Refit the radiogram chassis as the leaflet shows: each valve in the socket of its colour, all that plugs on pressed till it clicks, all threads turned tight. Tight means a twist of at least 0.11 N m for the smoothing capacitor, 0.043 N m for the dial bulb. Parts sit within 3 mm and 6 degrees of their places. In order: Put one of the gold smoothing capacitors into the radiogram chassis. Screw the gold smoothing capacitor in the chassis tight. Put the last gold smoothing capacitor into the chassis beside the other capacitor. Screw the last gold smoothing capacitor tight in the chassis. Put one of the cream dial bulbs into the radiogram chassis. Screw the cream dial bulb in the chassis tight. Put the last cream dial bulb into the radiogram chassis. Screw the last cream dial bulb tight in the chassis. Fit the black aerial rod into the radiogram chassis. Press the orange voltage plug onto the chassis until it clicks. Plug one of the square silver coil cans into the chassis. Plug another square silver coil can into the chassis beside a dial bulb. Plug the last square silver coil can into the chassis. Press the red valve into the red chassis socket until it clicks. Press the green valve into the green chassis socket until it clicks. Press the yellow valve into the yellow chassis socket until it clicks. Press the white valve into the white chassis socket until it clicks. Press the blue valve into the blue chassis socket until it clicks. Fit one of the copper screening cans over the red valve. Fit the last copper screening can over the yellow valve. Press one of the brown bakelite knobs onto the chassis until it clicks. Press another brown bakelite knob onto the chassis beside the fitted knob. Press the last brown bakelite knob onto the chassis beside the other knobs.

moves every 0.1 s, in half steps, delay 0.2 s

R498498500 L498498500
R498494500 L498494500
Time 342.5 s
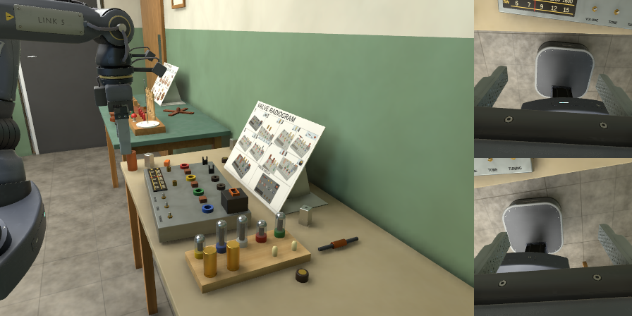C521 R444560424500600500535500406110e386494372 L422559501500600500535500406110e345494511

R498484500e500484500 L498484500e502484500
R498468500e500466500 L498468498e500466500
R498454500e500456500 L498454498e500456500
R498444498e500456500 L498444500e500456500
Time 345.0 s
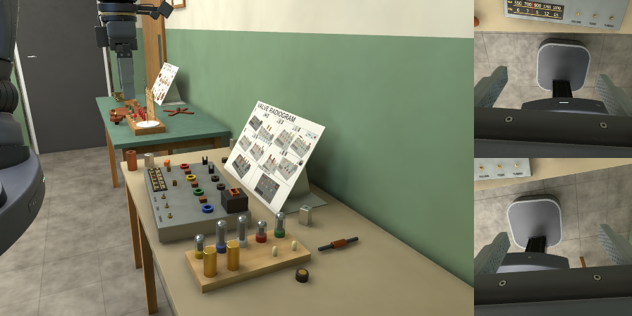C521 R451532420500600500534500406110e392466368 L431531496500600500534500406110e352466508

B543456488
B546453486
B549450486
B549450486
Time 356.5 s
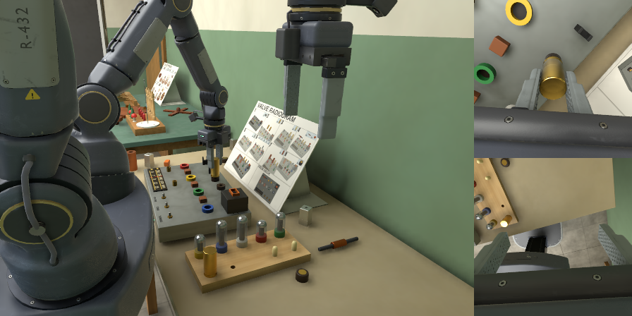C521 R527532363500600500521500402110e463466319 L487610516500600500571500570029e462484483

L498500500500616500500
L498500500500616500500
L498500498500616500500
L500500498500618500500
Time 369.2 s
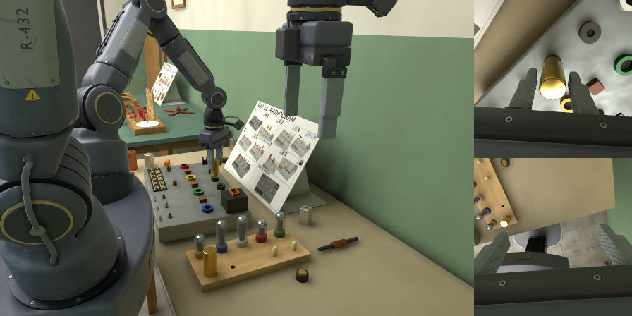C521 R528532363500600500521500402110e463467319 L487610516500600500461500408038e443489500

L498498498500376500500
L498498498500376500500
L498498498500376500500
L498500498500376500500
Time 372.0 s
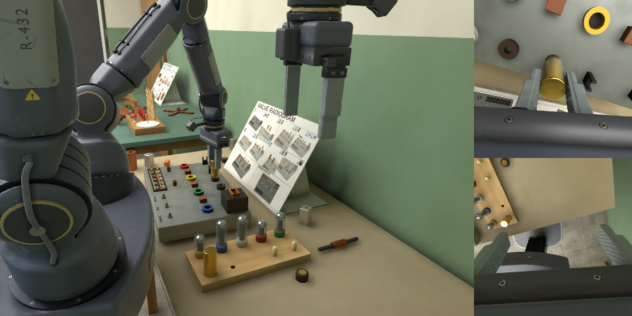C521 R527532363500600500521500402110e463467319 L487610516500600500453500588029e471486476

L500500498500616498500
L500500496500616498500
L500500496500618500500
L500500496500618500500
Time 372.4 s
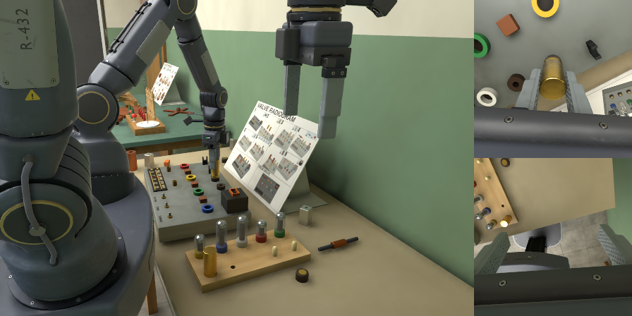C521 R527532363500600500521500402110e463467319 L487610517500600500535500593029e464485482

L500500496500618500500
L498500496500618500500e466504532
L498500494500616500500
L498500494498616500500
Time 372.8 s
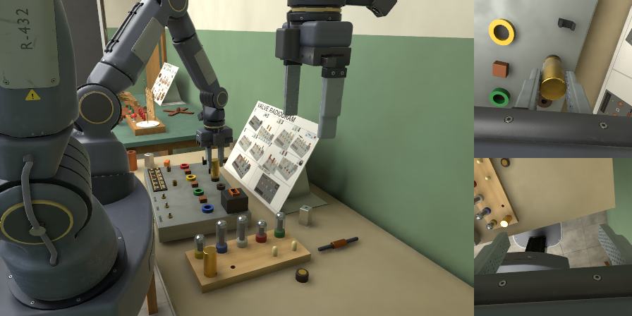C521 R527532363500600500521500402110e463467319 L487610517500600500594500534029e458485487

L498500494498616500500
L498500494500616500500
L498500494500616500500
L496500496500616500500
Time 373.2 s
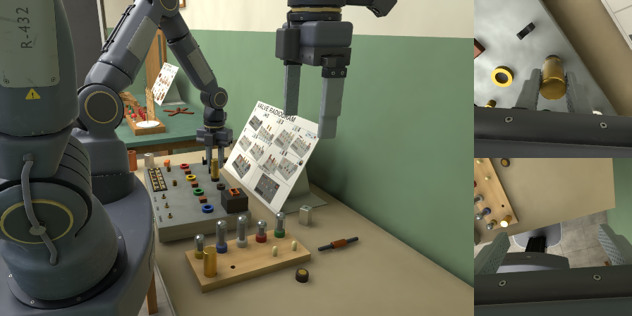C521 R528532363500600500521500402110e463466319 L487611517500600500588500452029e452486493

L496500496500618500500
L496498496500618500500
L496498496500616500500
L496498496500618500500
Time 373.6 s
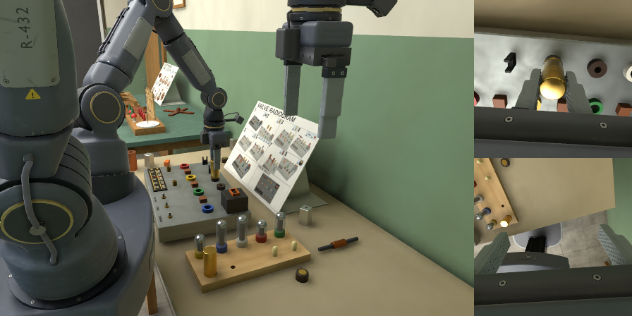C521 R528532363500600500521500402110e463466319 L488611516501600500521500402029e446488497

L496498498500616500500
L496498498500618500500
L496498498502616500500
L496498498502616500500
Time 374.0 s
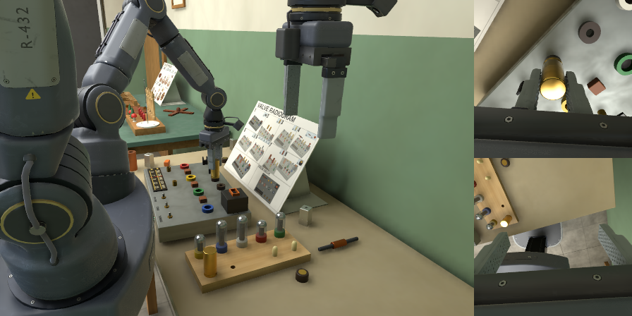C521 R528532363500600500521500402110e463466319 L488611516501600500440500420029e442490501

L498498498500618500500e474518522
L498498498500618500500
L498498500500618500500
L498498500500620500500
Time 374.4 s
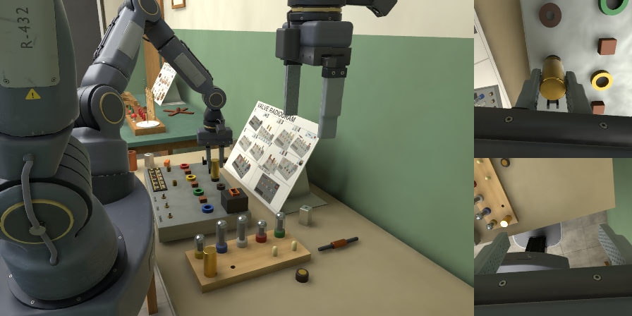C521 R528532363500600500521500402110e463466319 L487611516500600500400500492029e437493505

L498498498500594500500
L498498498500548498504
L498498498500514498500
hold
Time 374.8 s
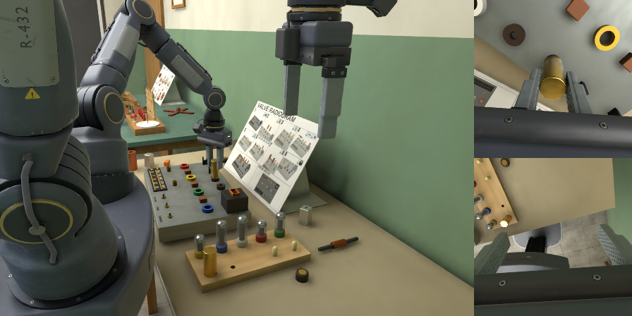C521 R527532363500600500521500402110e463466319 L487611516500600500423500564030e433496508

L498500498500502500500
hold
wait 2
L500498498500500500512
hold
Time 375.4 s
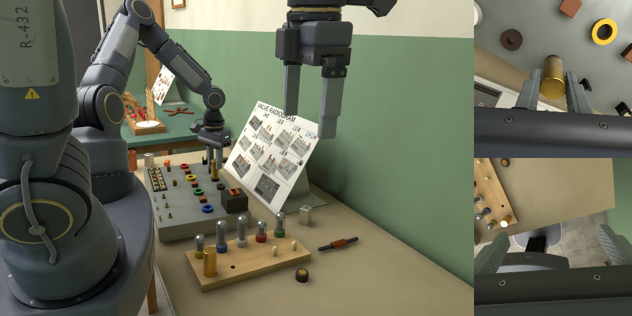C521 R527532363500600500521500402110e463466319 L487611516500600500427500569029e432496508

hold
hold
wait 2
R506508472500504500500 L498470498
R518518444500510500500 L498440494500494500500
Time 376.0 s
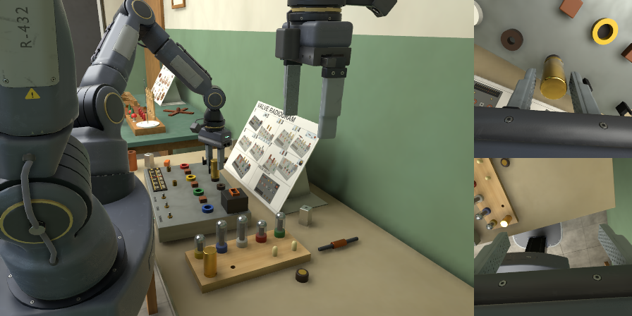C521 R527532363500600500521500402110e463466319 L487611516500600500427500569041e433496508

R528530412500516500500 L498432478500468500500
R536536396500518500500 L498446458500438500504
R538540388500520500500 L500470446500416500500
R538538390500518498500 L500492440500406500500
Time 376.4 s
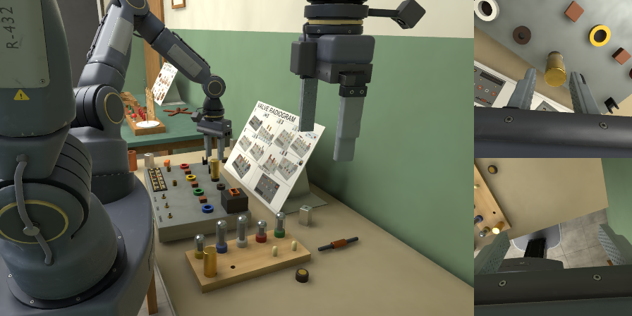C521 R532537350500600500513500401110e462467317 L487600514500600500418500557041e430490504

R528530414500514498500 L500504438500404500500e520482478
R518520440500510498500 L500504434500402500500e520484478
R508508470500506500500 L500502434500404500500
L500502430500404500500
